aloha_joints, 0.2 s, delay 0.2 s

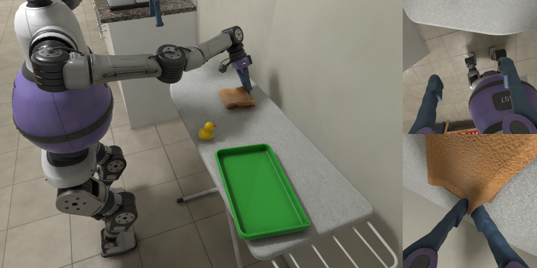R joints 80 1 -76 32 -136 91 34, 705 -191 916, 20 -43 -88, 11 90 -42, 7. L joints 111 29 -85 102 -68 100 -104, 421 100 1132, 0 0 -100, 0 -100 0, 100. Torso joints 229. Camera 176 -1045 1563, 26 69 -68, 93 -36 0
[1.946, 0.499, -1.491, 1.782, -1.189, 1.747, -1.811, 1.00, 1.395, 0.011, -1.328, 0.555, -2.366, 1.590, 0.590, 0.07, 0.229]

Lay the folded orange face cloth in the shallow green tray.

[1.946, 0.499, -1.491, 1.782, -1.189, 1.747, -1.811, 1.00, 1.384, 0.056, -1.333, 0.669, -2.366, 1.610, 0.597, 0.06, 0.229]
